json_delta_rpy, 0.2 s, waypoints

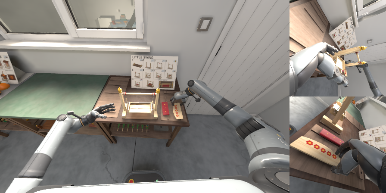R 602 -286 793, 0 -6 -100, 26 96 -6, 42, tips 16 17 123, 26 75 125, 6 74 125, -14 42 56. L 483 211 902, -7 -98 16, -93 12 34, 96, tips 16 13 122, 29 -106 123, 6 -107 124, -18 -107 121. Base. Camera 129 -3 1417, 67 -3 -74, -4 -100 0

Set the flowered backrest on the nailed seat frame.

{"right": {"position": {"x": 0.0, "y": 0.0, "z": 6.0}, "rotation": {"roll": -0.4, "pitch": 0.0, "yaw": 0.0}, "grip": 0.29, "thumb": {"thumb_x": 1.2, "thumb_y": 11.6, "thumb_z": -1.7}, "index": {"index_x": 0.0, "index_y": -4.8, "index_z": -0.3}, "middle": {"middle_x": 0.0, "middle_y": -7.0, "middle_z": -2.1}, "ring": {"ring_x": 0.1, "ring_y": 0.0, "ring_z": -0.1}}, "left": {"position": {"x": -2.2, "y": -5.9, "z": -2.0}, "rotation": {"roll": 1.8, "pitch": 5.9, "yaw": 1.1}, "grip": 0.81, "thumb": {"thumb_x": 0.0, "thumb_y": -18.0, "thumb_z": 2.0}, "index": {"index_x": -1.0, "index_y": 11.0, "index_z": 1.0}, "middle": {"middle_x": 0.0, "middle_y": 12.0, "middle_z": 0.0}, "ring": {"ring_x": 1.0, "ring_y": 11.0, "ring_z": 0.0}}, "base": {"forward": -0.6, "left": 0.0, "turn_left": 0.0}}
